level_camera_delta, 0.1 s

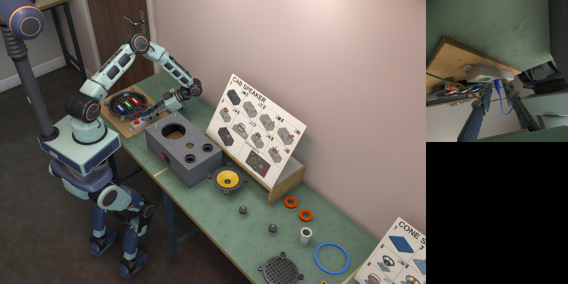R -313 1471 1583, -85 51 -14, 17 1 -99, 30. Base. Camera 1532, 1 72 69, 100 -1 0

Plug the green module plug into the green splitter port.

R512493503500500500500
